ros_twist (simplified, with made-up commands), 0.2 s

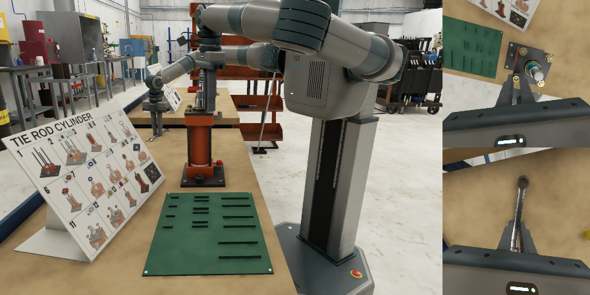R 485 -628 9, 0 0 -100, -65 76 0, 17. L 511 -45 252, 0 0 -100, -13 -99 0, 16. Base. Camera 962 745 430, -50 -80 -33, -85 53 1

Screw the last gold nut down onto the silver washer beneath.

right_twist: {linear: {x: 0.000, y: 0.000, z: 0.000}, angular: {x: 0.00, y: 0.00, z: 0.00}}
right_gripper: {position: 0.000}
left_twist: {linear: {x: 0.000, y: -0.001, z: 0.000}, angular: {x: -0.02, y: -0.01, z: -2.11}}
left_gripper: {position: 0.000}
cmd_vel: {linear: {x: 0.000, y: 0.000}, angular: {z: 0.00}}
